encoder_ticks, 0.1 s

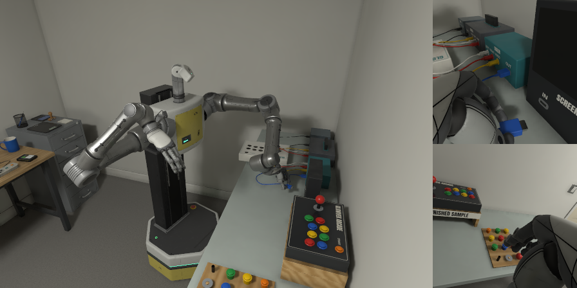R joints 4 84 49 132 -92 101 -121, 381 -382 333, 18 18 -97, 94 -33 12, 104, tips 9 -10 133, 25 112 135, 7 113 135, -11 113 131. L joints 98 26 -107 79 -109 91 1, 685 106 48, 54 4 -84, 9 -100 0, 6, tips 17 -35 122, 19 -66 123, 7 -49 68, -11 -47 60. Torso joints 642. Base. Camera 1080 -1024 904, -53 71 -47, 80 60 -1
2091,3002,2604,3544,999,3194,673,104,9,-10,133,25,112,135,7,113,135,-11,113,131,3162,2343,829,2947,803,3088,2062,6,17,-35,122,19,-66,123,7,-49,68,-11,-47,60,642,0,0,2048

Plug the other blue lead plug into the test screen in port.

2091,3002,2604,3544,999,3194,672,104,9,-10,133,25,112,135,7,113,135,-11,113,131,3148,2332,831,2882,832,3117,2066,0,18,-46,118,21,-56,119,7,-49,68,-11,-46,60,642,0,0,2048
